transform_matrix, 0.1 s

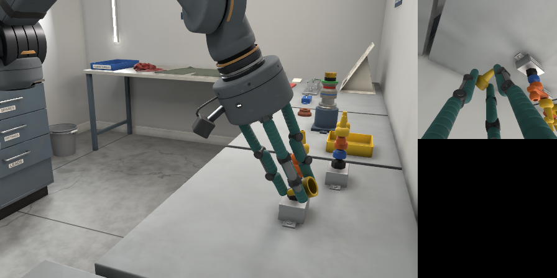R 243 -579 129, 21 -40 -89, 20 91 -36, 36. Camera -302 -646 369, 89 35 -30, 37 -93 1
matrix: -0.956 0.203 0.211 0.243 0.106 0.911 -0.400 -0.579 -0.273 -0.360 -0.892 0.129; gripper: 0.036

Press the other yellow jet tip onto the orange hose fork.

matrix: -0.828 0.488 0.278 0.257 0.307 0.808 -0.503 -0.577 -0.470 -0.331 -0.818 0.149; gripper: 0.000
